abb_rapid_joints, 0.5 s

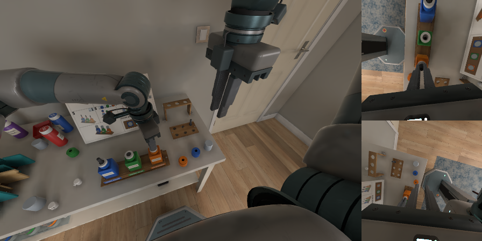R joints 137 49 -94 136 -47 90 -10, 353 -207 1158, 0 0 -100, -99 -11 0, 21. L joints 98 16 -90 125 -84 88 33, 433 -1 953, 0 0 -100, 97 24 0, 11. Torso joints 658. Base. Camera 153 -27 1383, 64 -22 -74, -32 -95 1
T_ROB_R: MoveAbsJ [137.3,48.6,-93.9,135.9,-46.6,90.2,-9.9], vmax, fine, tool0;
T_ROB_R: g_MoveTo 20.8;
T_ROB_L: MoveAbsJ [97.6,16.3,-90.2,125.2,-83.9,87.8,32.9], vmax, fine, tool0;
T_ROB_L: g_MoveTo 10.8;
Set_torso [657.7];
Set_base [0.0,0.0,0.0];

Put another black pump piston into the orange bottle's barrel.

T_ROB_R: MoveAbsJ [137.3,48.6,-94.0,135.8,-46.6,90.2,-10.0], vmax, fine, tool0;
T_ROB_R: g_MoveTo 41.8;
T_ROB_L: MoveAbsJ [97.3,16.3,-90.5,125.2,-84.4,87.7,32.9], vmax, fine, tool0;
T_ROB_L: g_MoveTo 50.8;
